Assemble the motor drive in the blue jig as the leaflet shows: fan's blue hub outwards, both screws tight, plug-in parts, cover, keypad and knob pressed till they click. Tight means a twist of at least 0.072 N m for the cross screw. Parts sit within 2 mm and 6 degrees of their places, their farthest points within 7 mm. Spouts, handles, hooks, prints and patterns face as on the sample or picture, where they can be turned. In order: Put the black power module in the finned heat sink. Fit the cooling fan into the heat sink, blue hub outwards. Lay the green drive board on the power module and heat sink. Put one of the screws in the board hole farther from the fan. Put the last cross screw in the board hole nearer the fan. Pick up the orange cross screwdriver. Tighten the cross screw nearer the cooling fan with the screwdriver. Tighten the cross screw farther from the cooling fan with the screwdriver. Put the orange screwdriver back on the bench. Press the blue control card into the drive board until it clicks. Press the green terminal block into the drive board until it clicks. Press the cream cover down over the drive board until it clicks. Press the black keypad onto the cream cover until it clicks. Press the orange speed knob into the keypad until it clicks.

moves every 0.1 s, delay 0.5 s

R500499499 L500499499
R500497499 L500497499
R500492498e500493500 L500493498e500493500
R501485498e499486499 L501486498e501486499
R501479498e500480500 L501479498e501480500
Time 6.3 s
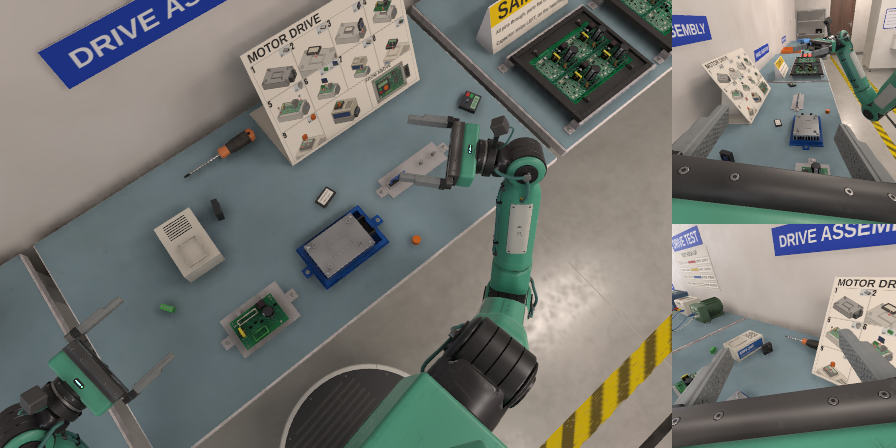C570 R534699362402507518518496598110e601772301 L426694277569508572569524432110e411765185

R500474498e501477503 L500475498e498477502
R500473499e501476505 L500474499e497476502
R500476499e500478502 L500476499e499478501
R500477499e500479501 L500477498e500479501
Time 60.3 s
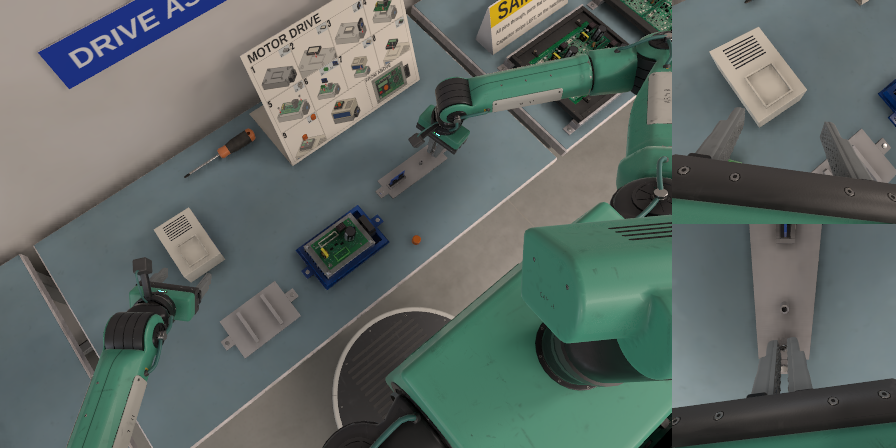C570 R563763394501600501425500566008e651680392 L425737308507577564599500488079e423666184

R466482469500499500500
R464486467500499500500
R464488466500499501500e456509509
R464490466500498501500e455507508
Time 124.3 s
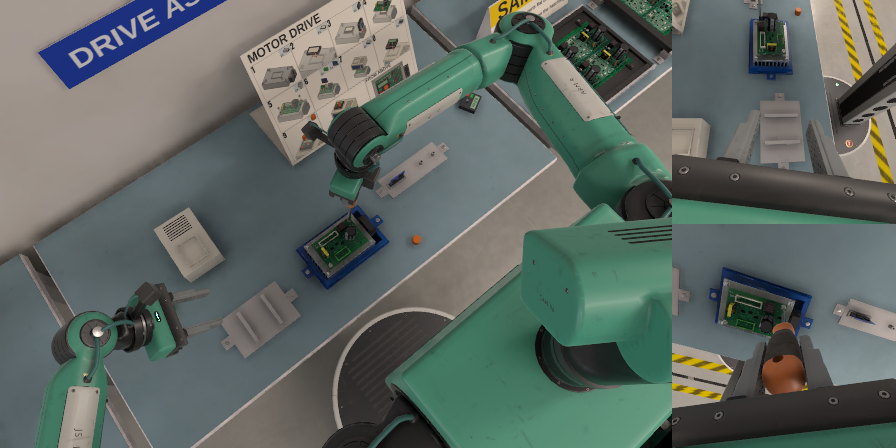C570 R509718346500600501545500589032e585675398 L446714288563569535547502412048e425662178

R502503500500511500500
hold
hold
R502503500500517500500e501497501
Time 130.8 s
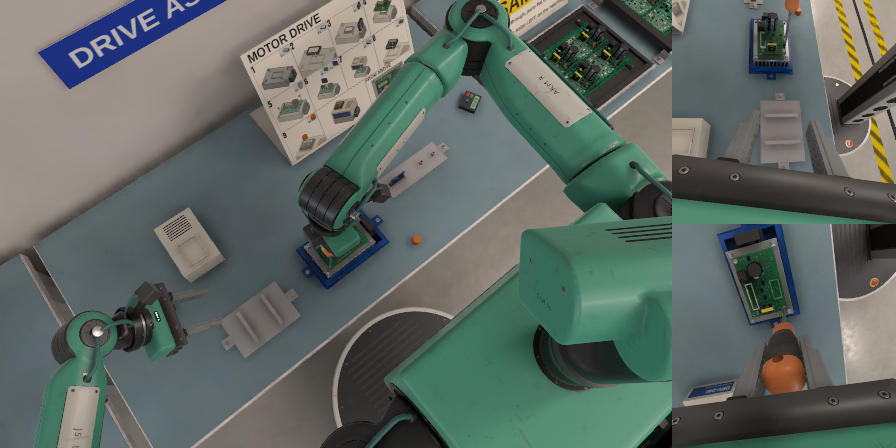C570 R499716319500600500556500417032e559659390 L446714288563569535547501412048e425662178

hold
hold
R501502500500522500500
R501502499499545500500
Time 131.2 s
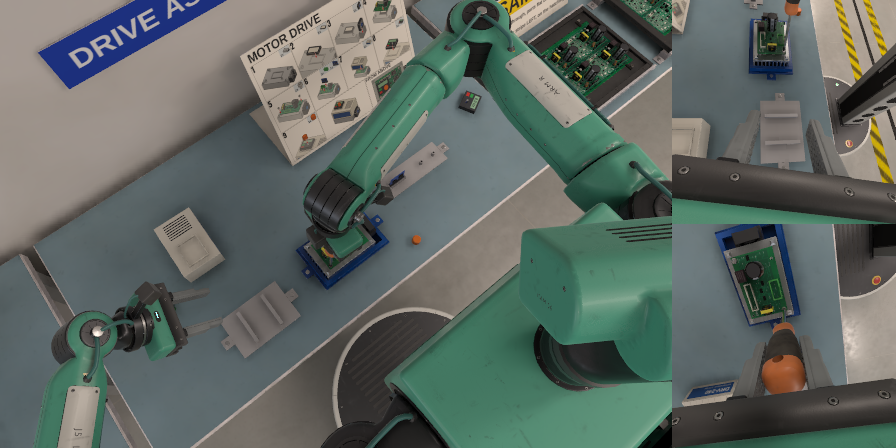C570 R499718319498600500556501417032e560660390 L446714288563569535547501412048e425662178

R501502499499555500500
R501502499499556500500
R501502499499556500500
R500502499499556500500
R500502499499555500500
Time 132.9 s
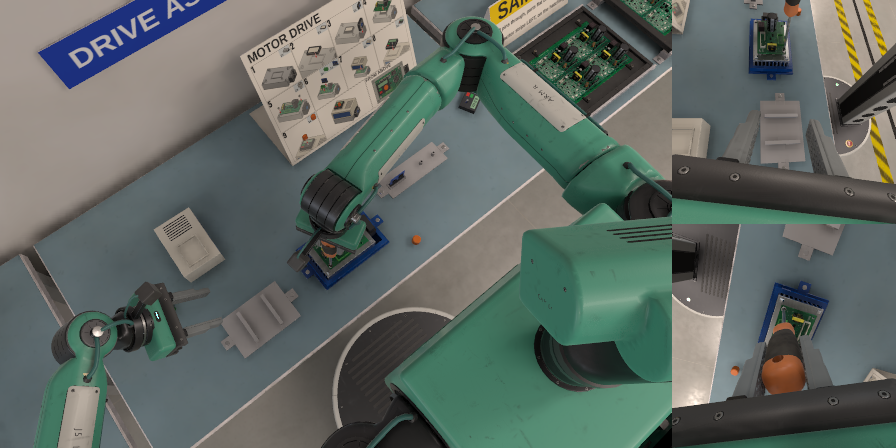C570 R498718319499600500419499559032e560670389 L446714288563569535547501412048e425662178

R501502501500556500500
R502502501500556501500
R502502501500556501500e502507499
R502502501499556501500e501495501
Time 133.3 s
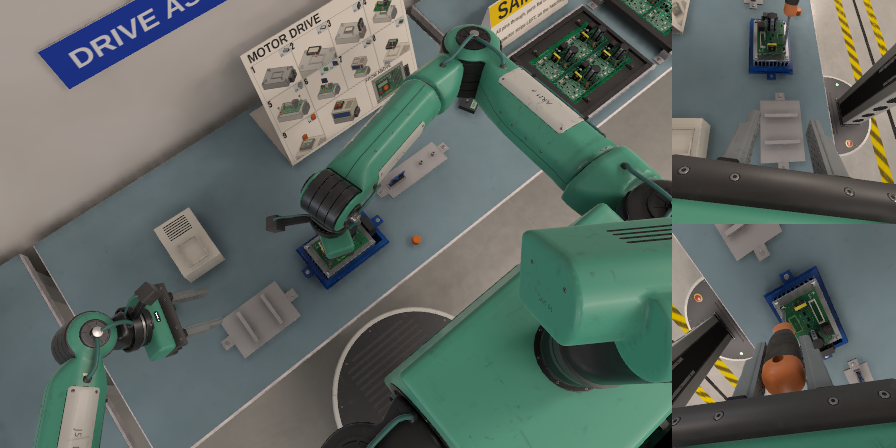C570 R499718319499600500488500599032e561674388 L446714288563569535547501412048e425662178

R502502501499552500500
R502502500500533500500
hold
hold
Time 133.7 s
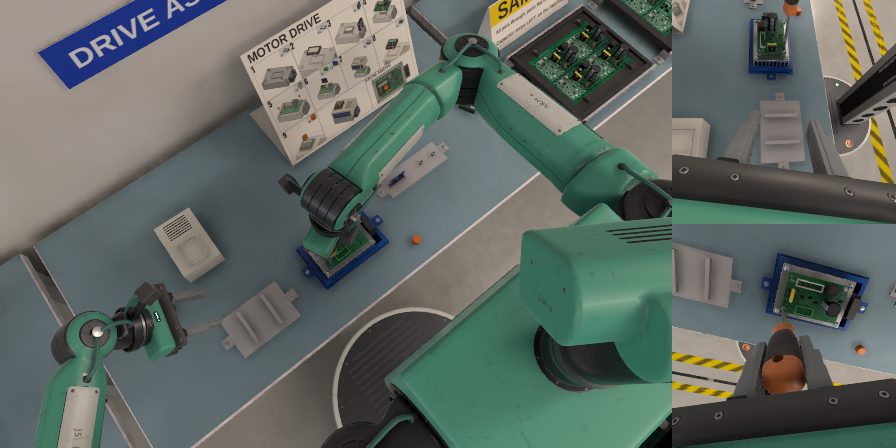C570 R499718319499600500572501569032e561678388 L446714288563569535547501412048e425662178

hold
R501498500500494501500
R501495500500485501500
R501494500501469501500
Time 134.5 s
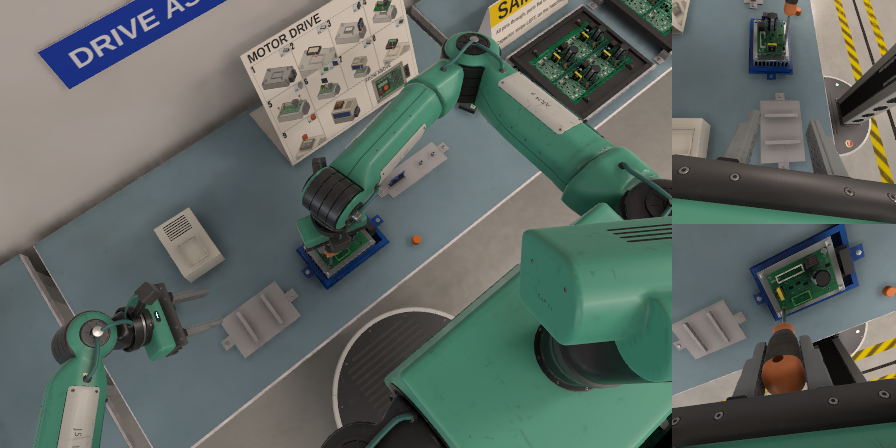C570 R499718319498600500589502546032e561676388 L446714288563569535547501412048e425662178

R501499499501444500500
R501499499501444500500
R502499499500445500500
R502499499500445500500
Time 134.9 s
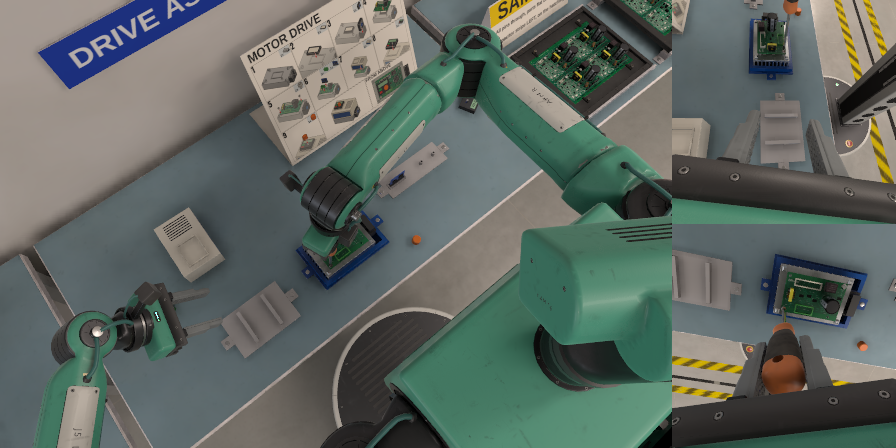C570 R498717319498600500533500594032e560672389 L446714288563569535547501412048e425662178

R502498499501444501500
R502499499501444501500
R502499499501444500500
R502499499501444500500
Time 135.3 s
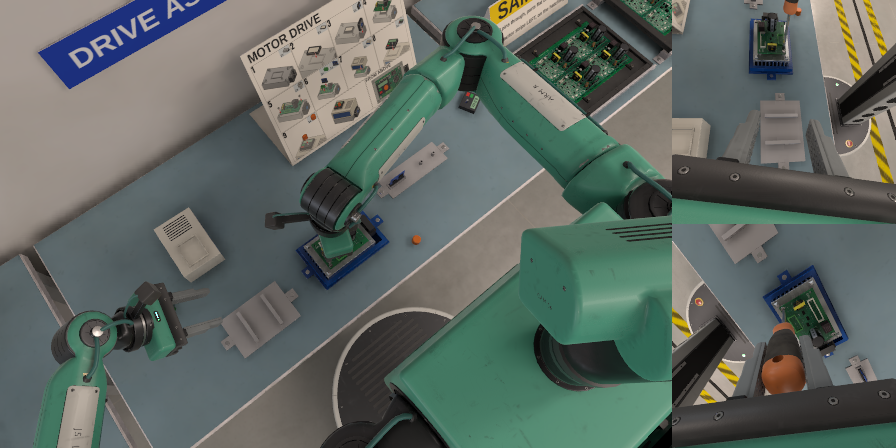C570 R498717319498600500452499588032e560668389 L446714288563569535547501412048e425662178

R502499499501444500500
R503499500501445500500
R503499500500445500500
R503499500500444500500
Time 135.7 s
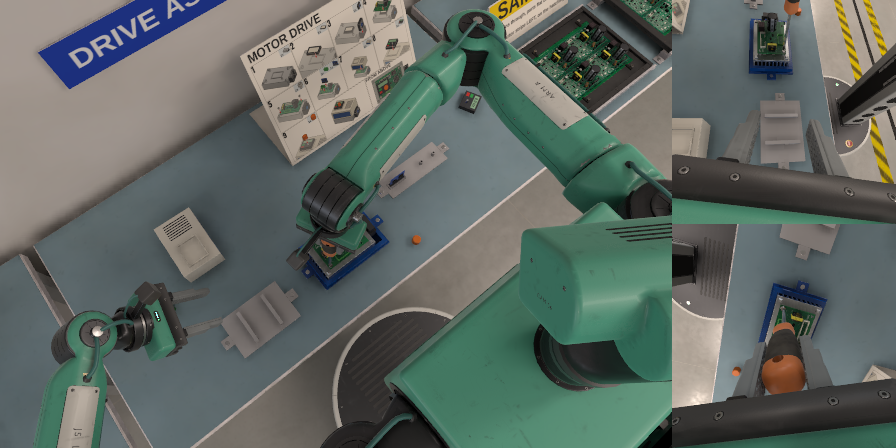C570 R499717318498600500403498524032e560665389 L446714288563569535547501412048e425662178

R503499500501444500500
R502499500501444501500
R502499500501444501500
R502499501501445500500
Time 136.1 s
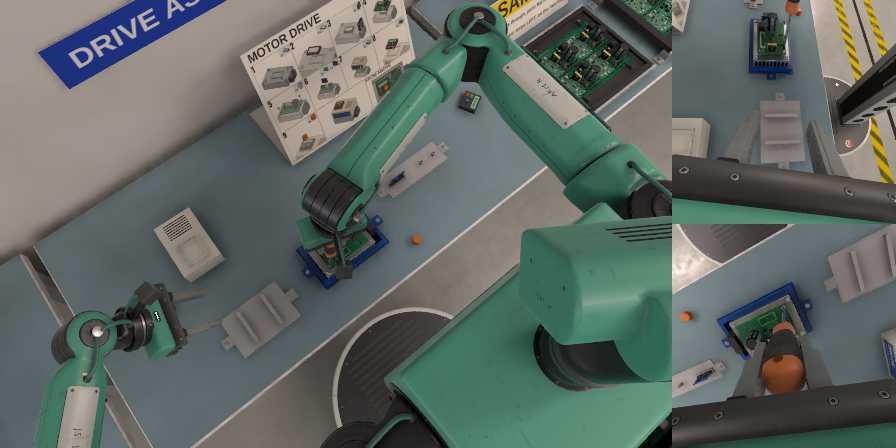C570 R499717318498600499423498436032e560663390 L446714288563569535547501412048e425662178

R502500501501447500500
R502503501501459500500
R502505500501477500500
R501503499500510500500
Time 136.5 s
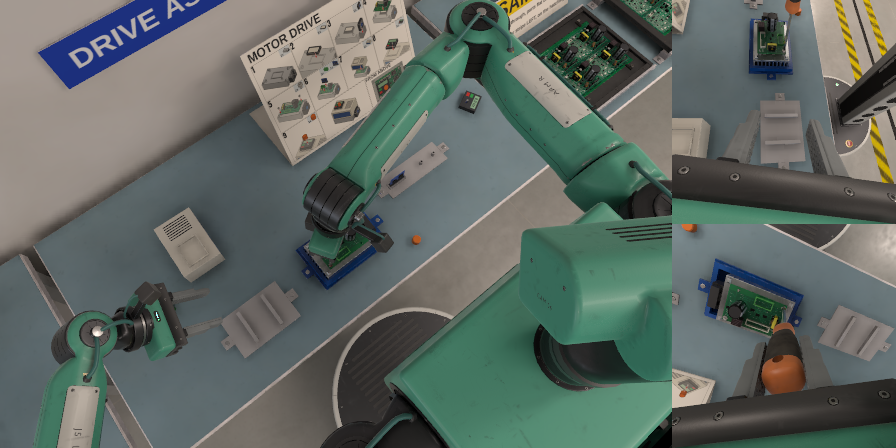C570 R499717318498600500486500401032e560660390 L446714288563569535547501412048e425662178

R501502499499539500500
R501502499499552500500
R501502499499555500500
R501502499499555500500
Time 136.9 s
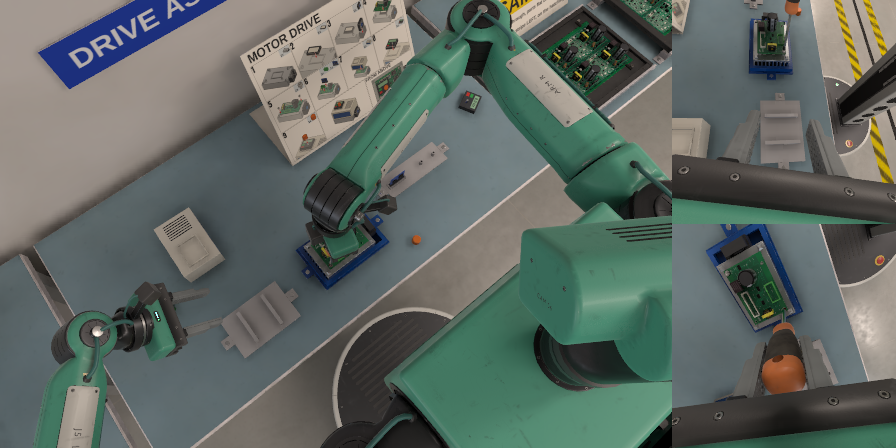C570 R499718319498600500544501410032e560660390 L446714288563569535547501412048e425662178

R501502500499555500500
R500502500499555500500
R500502500499555500500
R500502500500556500500
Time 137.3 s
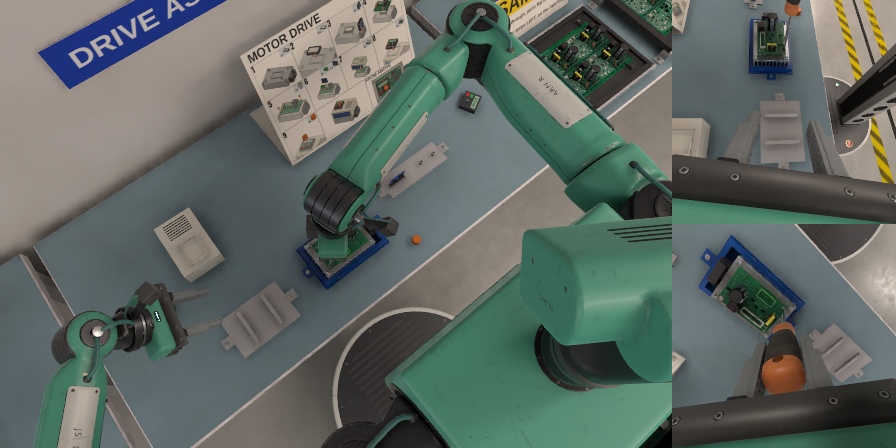C570 R499718318498600500479500402032e560662390 L446714288563569535547501412048e425662178

R500502500500556501500
R501502500500555501500
R501502501499555501500
R500502501499556500500
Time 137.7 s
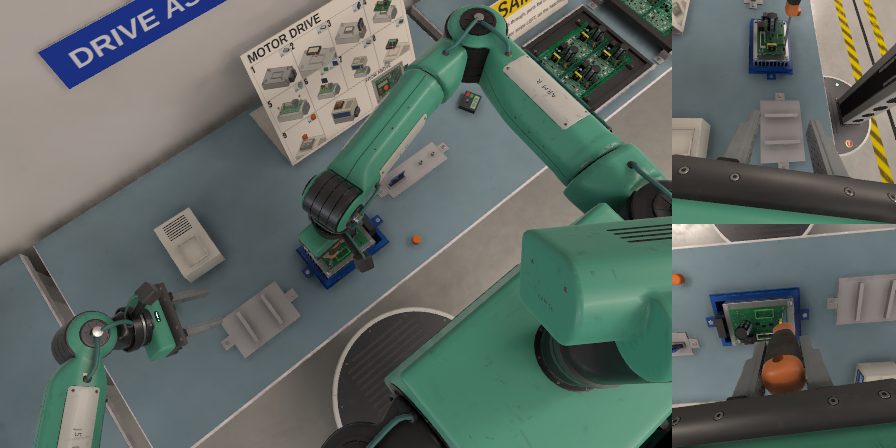C570 R499718318499600500415499447032e560664389 L446714288563569535547501412048e425662178

R500502501499556500500
R501502501500555500500
R501502501500555501500
R502502501500555501500
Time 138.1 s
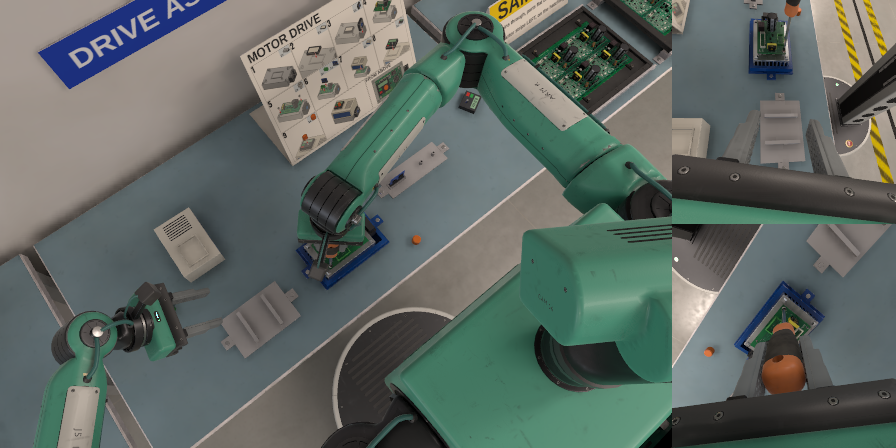C570 R499718318498600500406499535032e560667389 L446714288563569535547501412048e425662178

R502502501500555500500
R501502501499556500500
R502502501499556500500
R502502501500555500500
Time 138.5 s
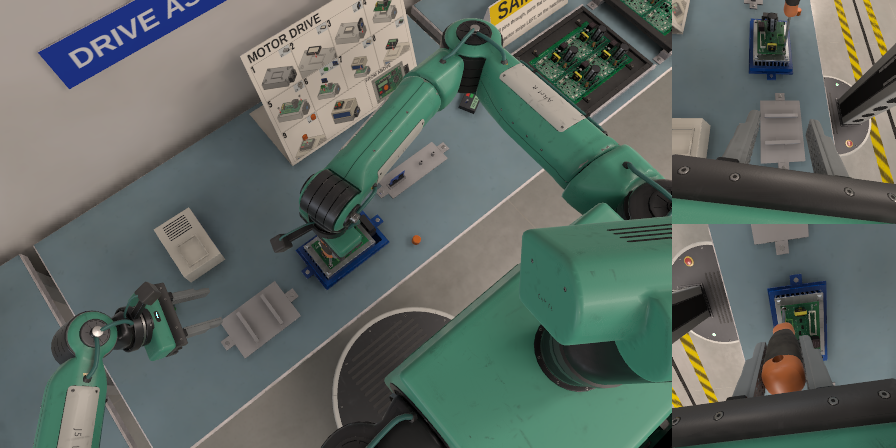C570 R498718319499600500451499587032e560671389 L446714288563569535547501412048e425662178

R502502501500555500500
R502502501500555500500
R503502500500552501500e501502500
R502502500500533501500
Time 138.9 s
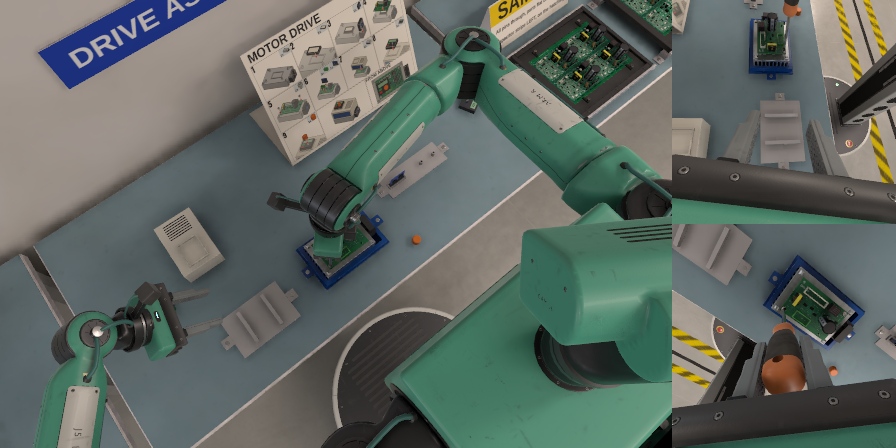C570 R498718319499600500530501595032e561675388 L446714288563569535547501412048e425662178

R501502500500513500500
R501502500
hold
R502502500500500501500
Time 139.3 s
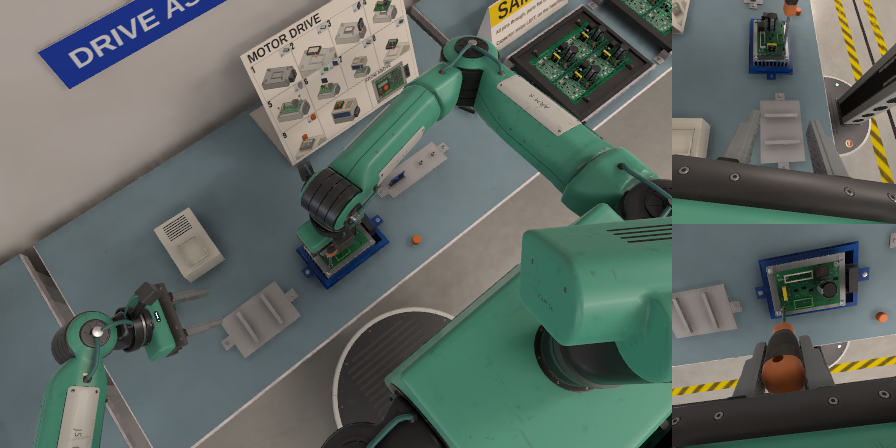C570 R499718319498600500589501546032e561678388 L446714288563569535547501412048e425662178

R502499500500494501500
R501495500500486501500
R501495500500469500500
R501497500501453500500
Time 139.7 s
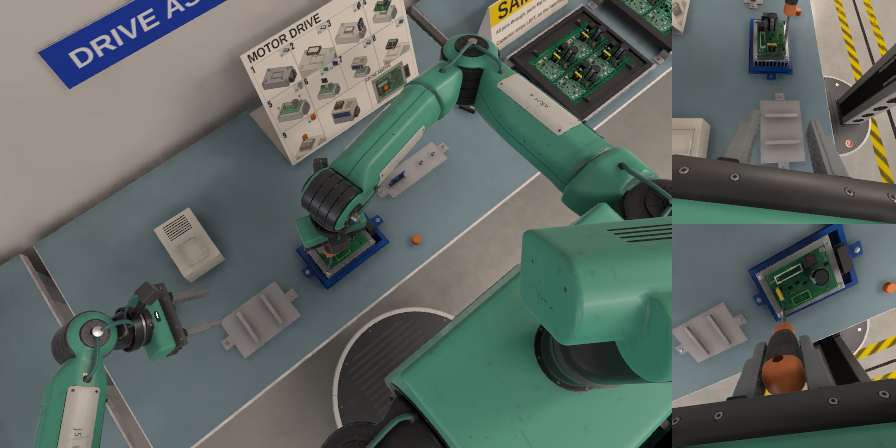C570 R499718319499600500593501536032e561678388 L446714288563569535547501412048e425662178

R501499499501446501500
R500499499501445501500
R501499499501445500500
R501499499500444500500
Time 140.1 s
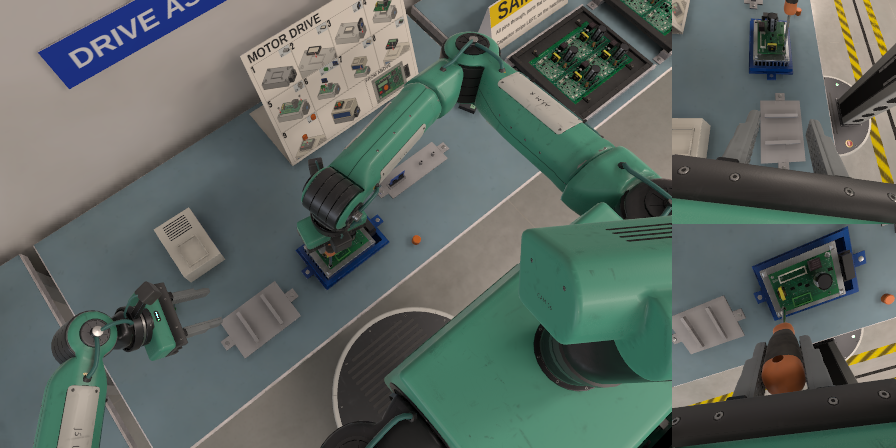C570 R499717319498600500581502558032e561676388 L446714288563569535547501412048e425662178

R501499499500444500500
R502499499501444501500
R502499498501444501500
R502498499501444500500
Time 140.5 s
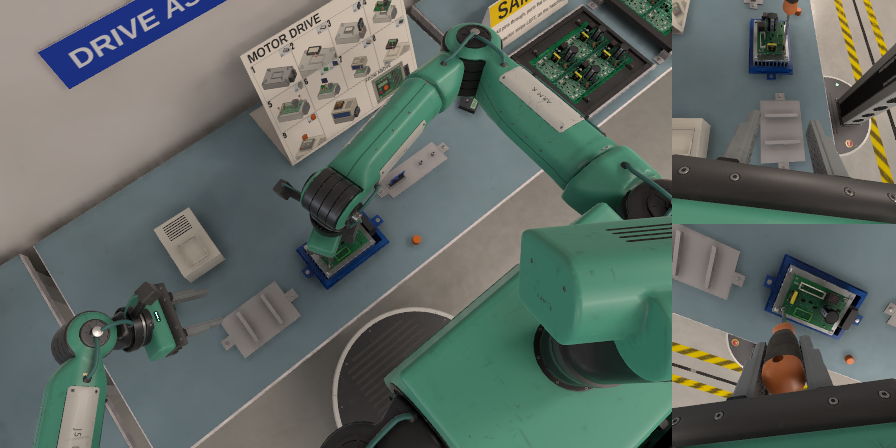C570 R498717319498600500513500599032e560671389 L446714288563569535547501412048e425662178

R502498499501445500500
R502499499500445500500
R502500499500444500500
R502499500501444501500
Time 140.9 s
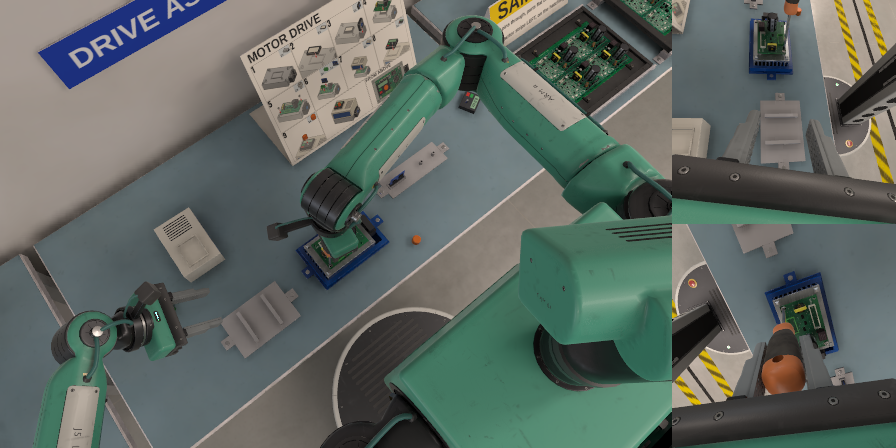C570 R498717319498600500435499576032e560668389 L446714288563569535547501412048e425662178

R503499500501444501500
R503499500501444500500
R503499500501445500500
R502499500501445500500
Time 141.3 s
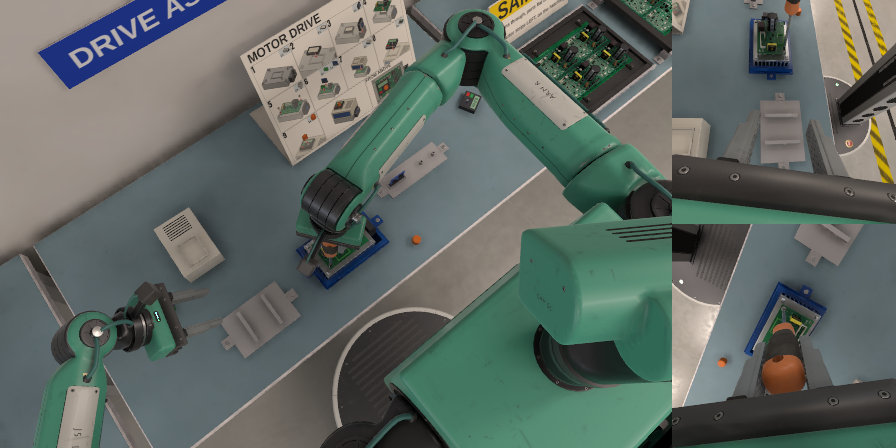C570 R499717318498600500400498493032e560665389 L446714288563569535547501412048e425662178

R502499500501444500500
R502499500501444500500
R502499501501444500500
R502500501500447500500
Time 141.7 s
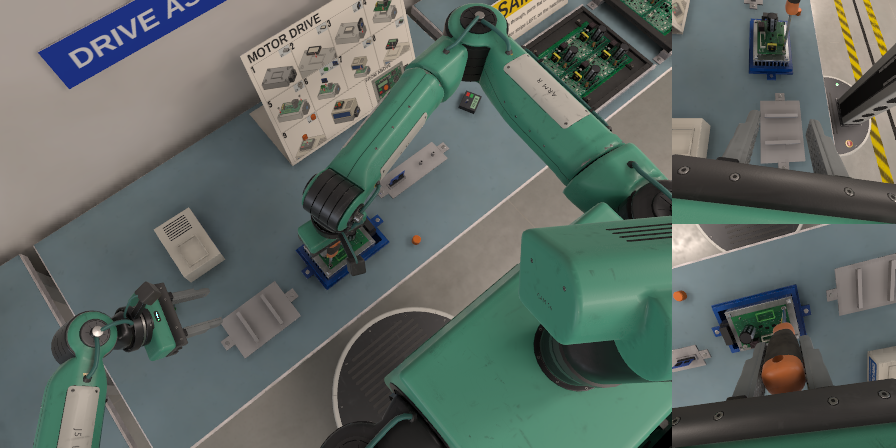C570 R499717318498600500431499428032e560662390 L446714288563569535547501412048e425662178

R502503501500459501500
R502505500500478501500
R502503499500510500500
R501502499500538500500
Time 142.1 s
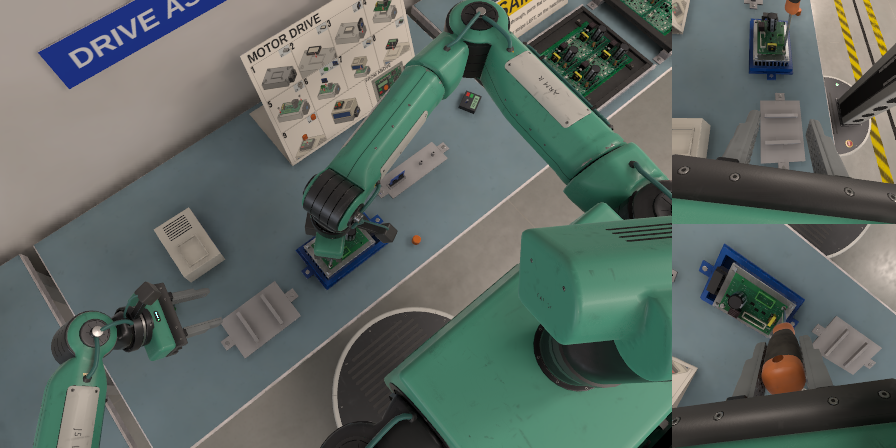C570 R499717319498600500507500400032e560660390 L446714288563569535547501412048e425662178

R501503499499552500500
R501503499499555500500
R501503499499555500500
R500503499499555500500
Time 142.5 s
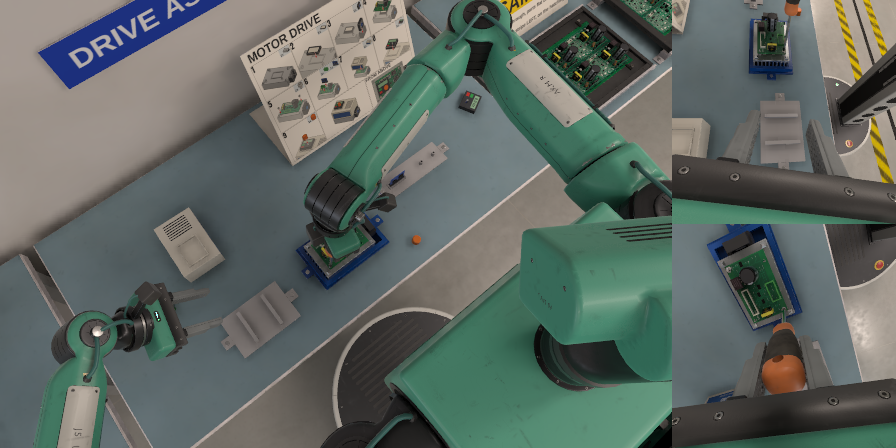C570 R500718319498600500536501407032e560660390 L446714288563569535547501412048e425662178

R500503500499555500500
R500503500499556500500
R500503500499556500500
R501503500499555500500
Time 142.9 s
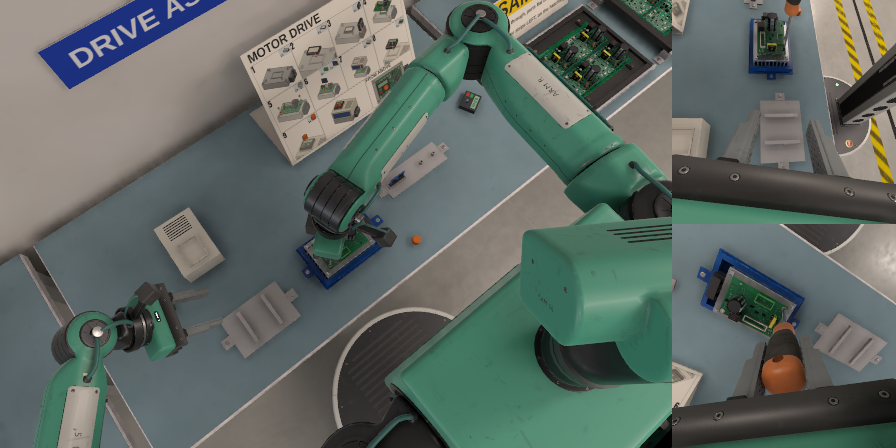C570 R499718318498600500460499408032e560663390 L446714288563569535547501412048e425662178

R501503500500555501500
R501503500500555501500
R500503501499556500500
R500503501499556500500
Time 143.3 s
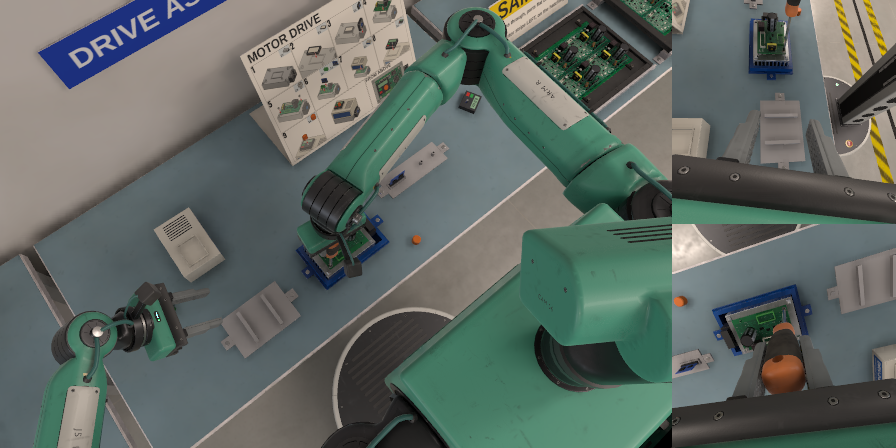C570 R499718318499600500403499475032e560665389 L446714288563569535547501412048e425662178

R501503501499555501500
R501503501500555501500
R501503501500556500500
R501503501499555500500
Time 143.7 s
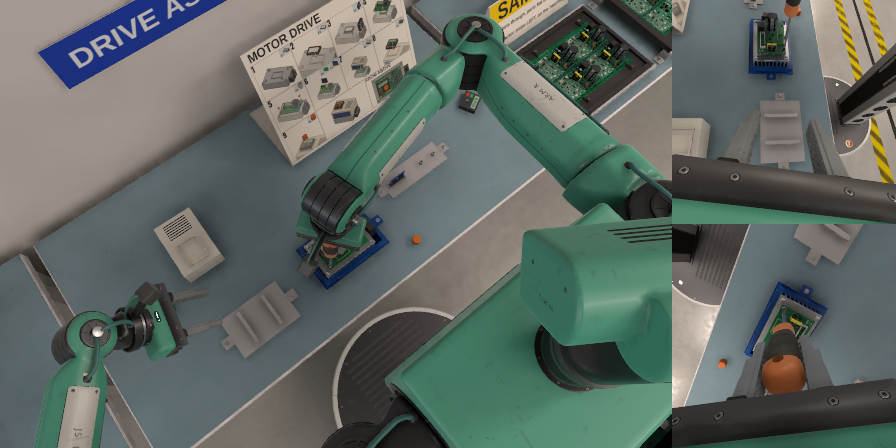C570 R499718318499600500410499544032e560669389 L446714288563569535547501412048e425662178

R502503501499555501500
R502503501500555501500
R502503501500556500500
R502503501499556500500
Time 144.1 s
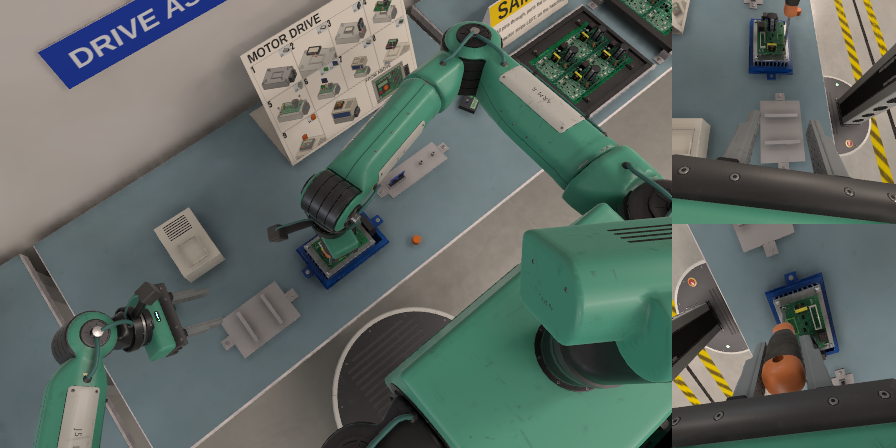C570 R498718319499600500470500595032e560672388 L446714288563569535547501412048e425662178

R502503501499555500500e502505500
R502503500500551500500e501493503
R502503500500533500500e500492502
hold
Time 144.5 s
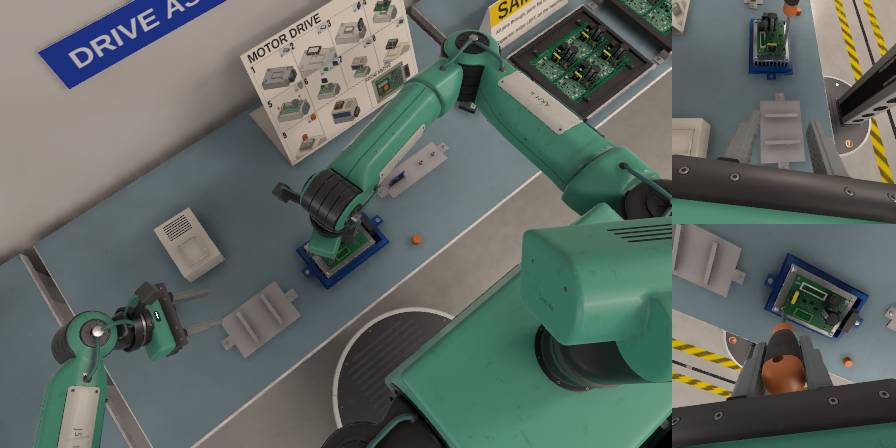C570 R499719319499600500557501582032e561677388 L446714288563569535547501412048e425662178

R502503500500503501500
hold
hold
R501499500501495500500
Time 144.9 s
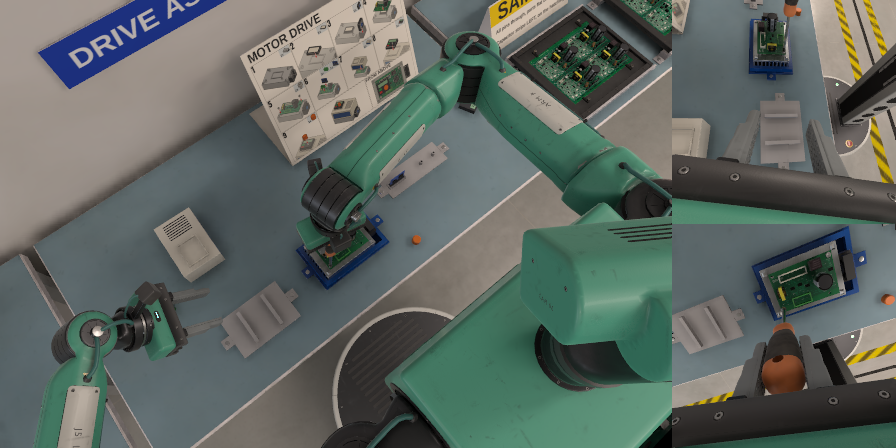C570 R499719319498600500592501539032e561676388 L446714288563569535547502412048e425662178

R501496500501486500500
R501495500501469500500
R501497499501453501500
R501499499501446501500
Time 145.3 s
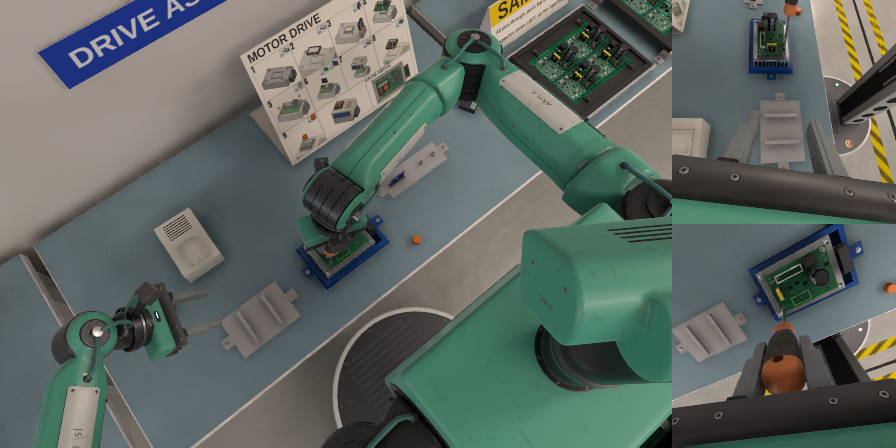C570 R499719319498600500593502537032e561676388 L446714288563569535547501412048e425662178

R501499499501445500500
R501499499501444500500
R501499499500444500500
R501499499500444500500
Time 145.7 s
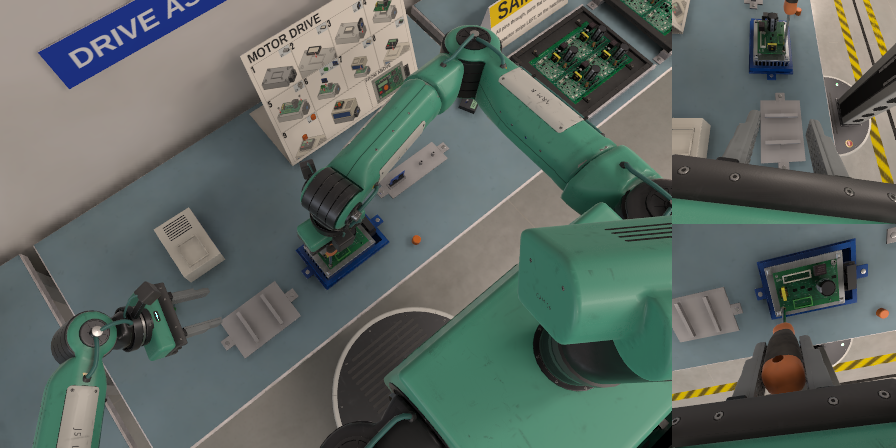C570 R499718319498600500568501573032e561673389 L446714288563569535547501412048e425662178

R501499499501444501500
R502499499501444501500
R502499499501445500500
R502499499500445500500
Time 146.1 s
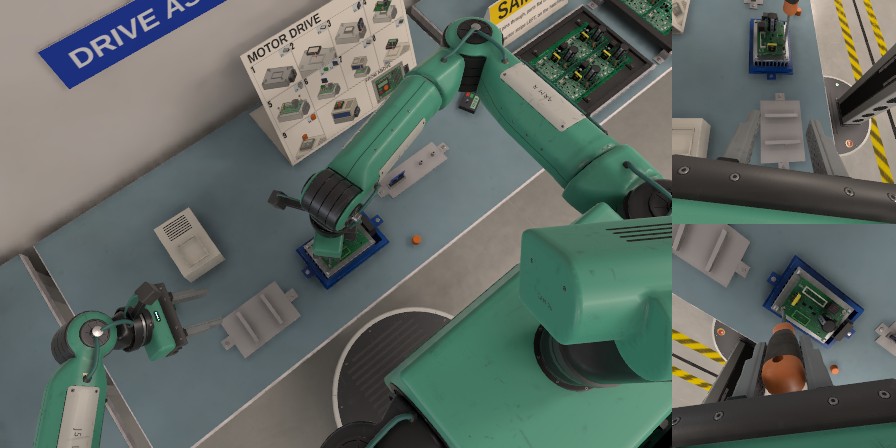C570 R498718319498600500492500600032e560669389 L446714288563569535547501412048e425662178

R502499499500444500500
R502499499501444500500
R503499499501444500500
R503499499501444500500
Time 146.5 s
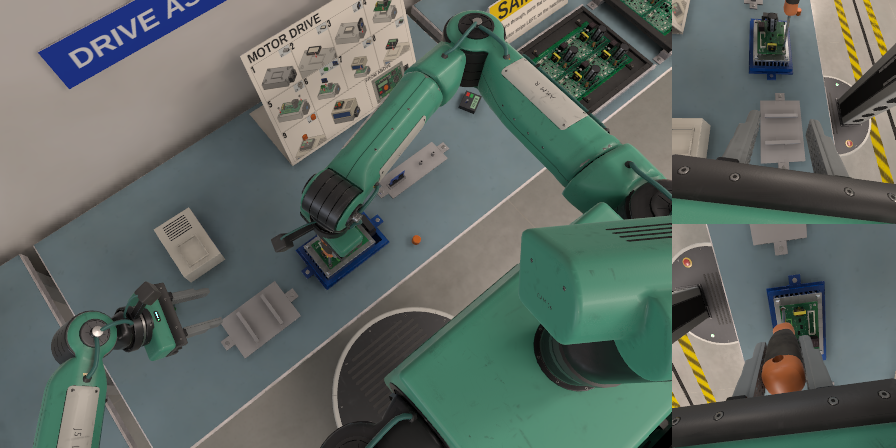C570 R498718319498600500421498561032e560666389 L446714288563569535547501412048e425662178

R503499500501445501500
R502499500501445501500
R502499501501444500500
R502499500501444500500
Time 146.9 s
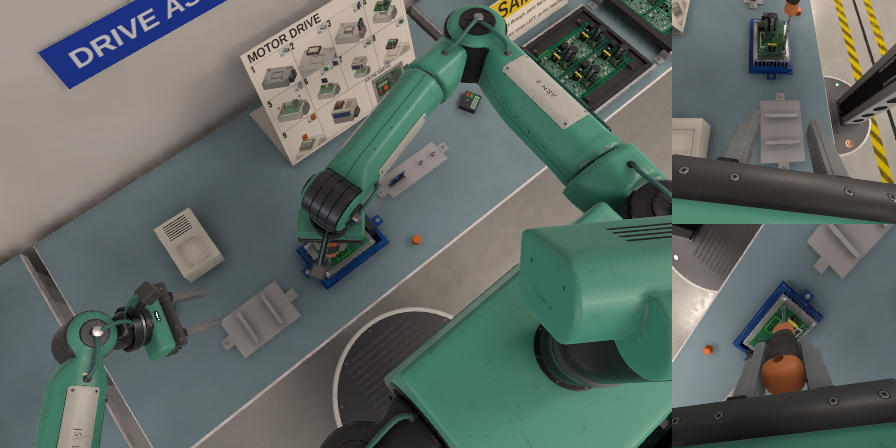C570 R499718318498600500402498482032e559663389 L446714288563569535547501412048e425662178

R503499500501444500500
R503499501501444500500
R502499501501447500500
R501502501500459500500
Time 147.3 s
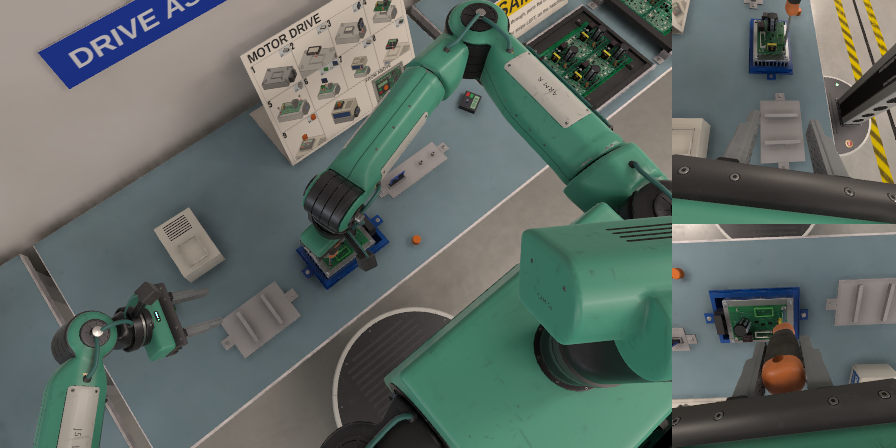C570 R499718318498600500447499415032e560661390 L446714288563569535547501412048e425662178

R501505500500478500500
R501504499500510500500
R502503499500538500500
R501503499499552500500
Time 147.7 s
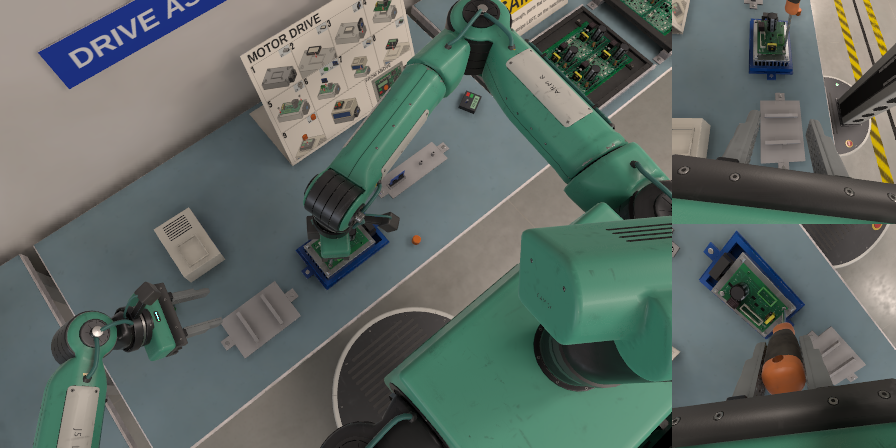C570 R500718319498600500533501406032e560659390 L446714288563569535547501412048e425662178

R501503499499555500500
R501503499499555500500
R501503499499555500500
R501503500499556500500
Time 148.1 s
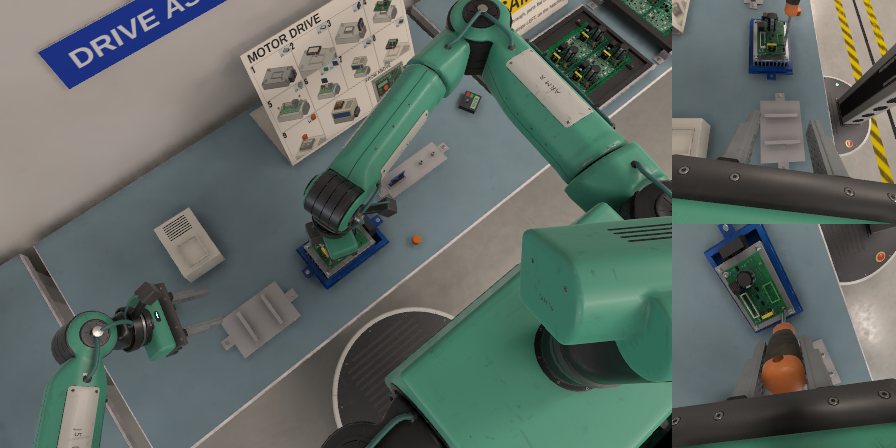C570 R499719319498600500519501402032e560659390 L446714288563569535547502412048e425662178

R500503500499556500500
R500503500499555500500
R501503500499555500500
R501503500499555501500
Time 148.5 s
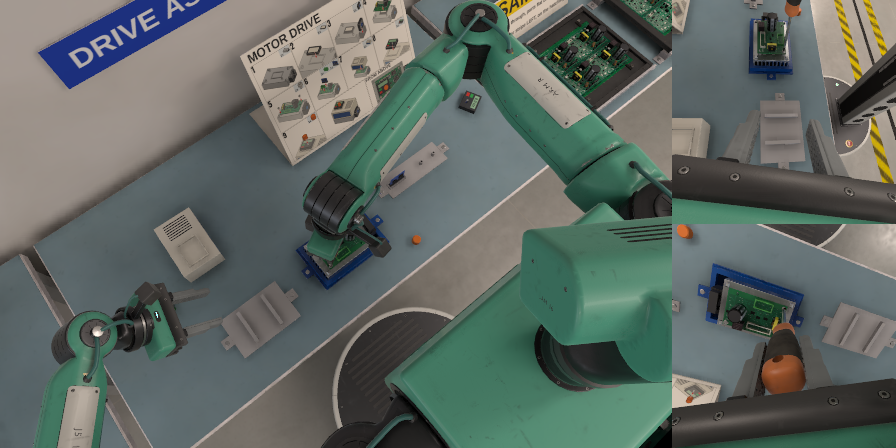C570 R499719318498600500443499418032e560662390 L446714288563569535547501412048e425662178

R501503500499555500500
R500503501499556500500
R501503501500556500500
R501503501500555500500
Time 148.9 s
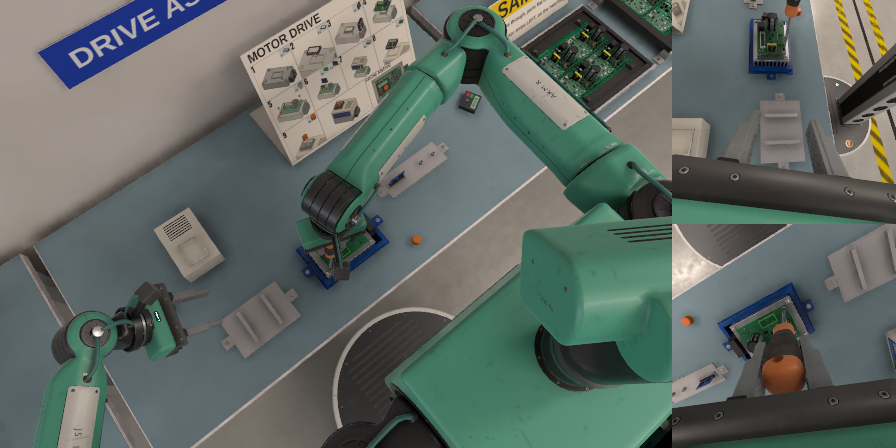C570 R499719318499600500401499485032e560665389 L446714288563569535547501412048e425662178

R501503501500555500500
R502503501499555501500
R502503501499556501500
R502503501499556500500
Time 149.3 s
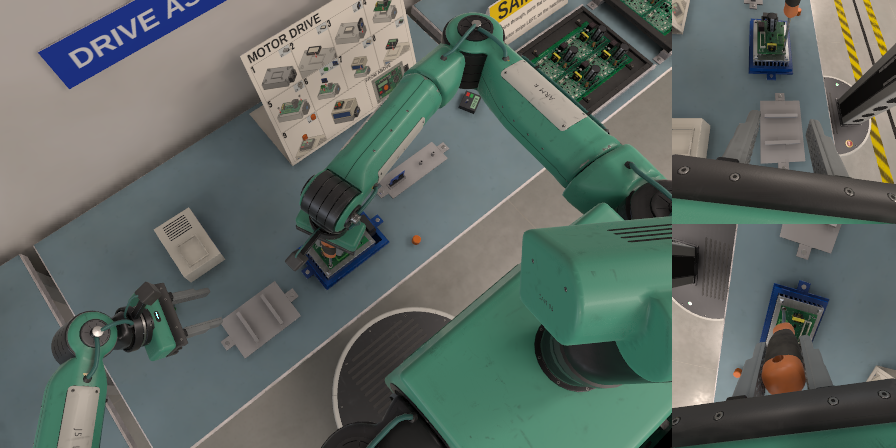C570 R498719319499600500421499562032e560668389 L446714288563569535547501412048e425662178

R502503501499555500500
R502503500500555500500
R502503500500555500500
R502503500499555500500
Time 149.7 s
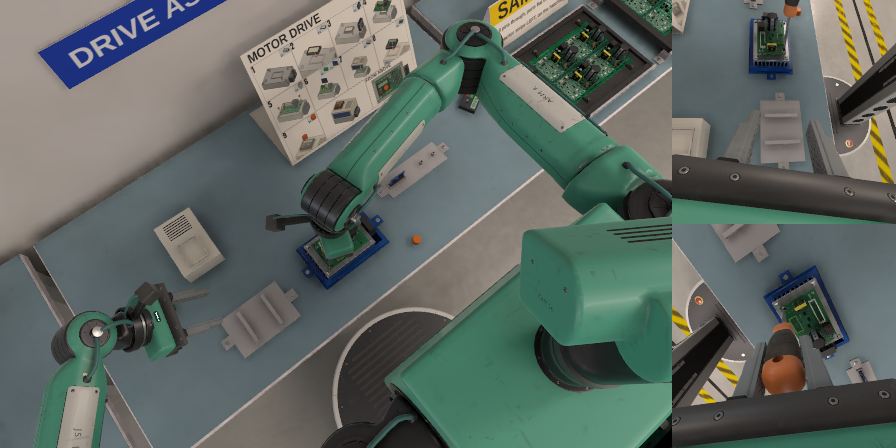C570 R499719319498600500490500599032e561672389 L446714288563569535547501412048e425662178

R502503501499552500500
R502503500499533500500
R502503500500513501500
hold
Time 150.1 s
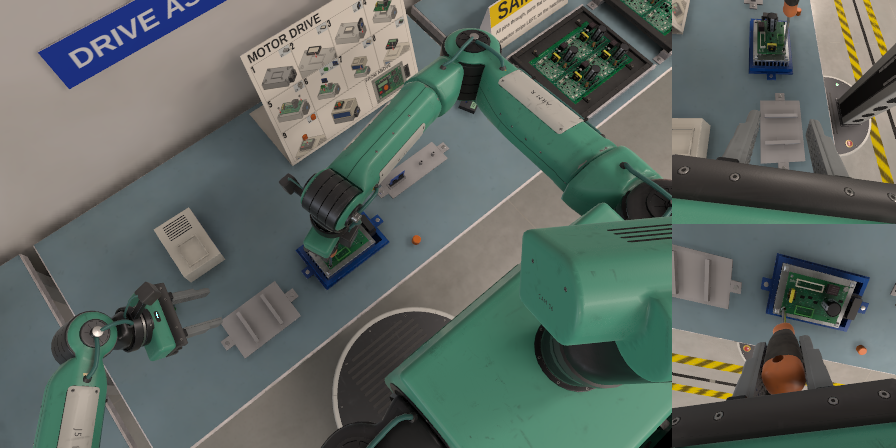C570 R499719319498600500565501576032e561676388 L446714288563569535547501412048e425662178

hold
R501500500500495500500
R501497500500486500500
R501496500500469500500
